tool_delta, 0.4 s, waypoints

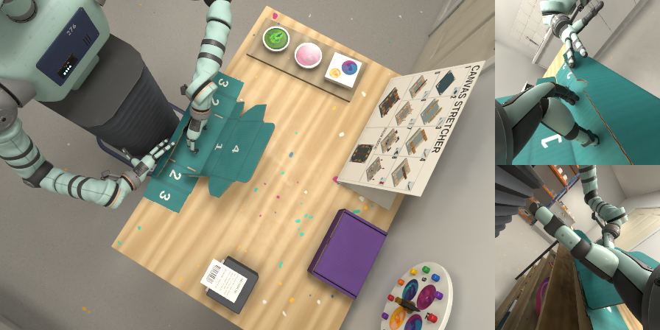R -291 1058 219, 30 90 30, 61 -43 67, 81, tips 103 15 34, 22 120 81, -4 134 78. L -154 1038 290, 12 99 -6, 40 1 92, 69, tips 12 1 105, 18 -80 105, 4 -80 105. Base. Camera 1902, 1 98 19, 100 -1 0

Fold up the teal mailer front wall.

R549466499489501501500t500500500i501501500m517498502 L501502508500500500499t506500500i500502501m500500500 B500500500
